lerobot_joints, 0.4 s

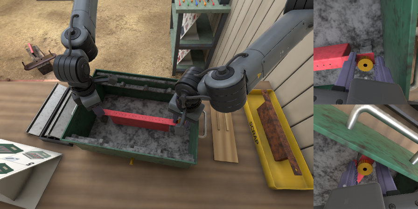R joints -22 1 -5 102 6 -80 54, 289 -226 129, 0 0 -100, -82 -58 0, 34. L joints 18 20 -55 85 -69 -61 -85, 315 84 129, -1 0 -100, 41 91 -1, 34. Torso joints 764. Base. Camera 558 24 640, -51 -6 -86, -9 100 -1
{"right_j1.pos": -22.4, "right_j2.pos": 1.3, "right_j3.pos": -5.2, "right_j4.pos": 102.4, "right_j5.pos": 5.9, "right_j6.pos": -79.7, "right_j7.pos": 54.3, "right_grip.pos": 36, "left_j1.pos": 18.0, "left_j2.pos": 20.4, "left_j3.pos": -55.1, "left_j4.pos": 84.9, "left_j5.pos": -68.9, "left_j6.pos": -61.2, "left_j7.pos": -84.5, "left_grip.pos": 36, "t1.pos": 764.0, "forward.pos": 0.0, "left.pos": 0.0, "turn_left.pos": 0.0}

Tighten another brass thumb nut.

{"right_j1.pos": -21.5, "right_j2.pos": 4.2, "right_j3.pos": -2.6, "right_j4.pos": 102.0, "right_j5.pos": -18.0, "right_j6.pos": -79.8, "right_j7.pos": 28.0, "right_grip.pos": 36, "left_j1.pos": 7.2, "left_j2.pos": 15.4, "left_j3.pos": -39.6, "left_j4.pos": 86.2, "left_j5.pos": -64.6, "left_j6.pos": -71.6, "left_j7.pos": -53.0, "left_grip.pos": 36, "t1.pos": 763.2, "forward.pos": 0.0, "left.pos": 0.0, "turn_left.pos": 0.0}
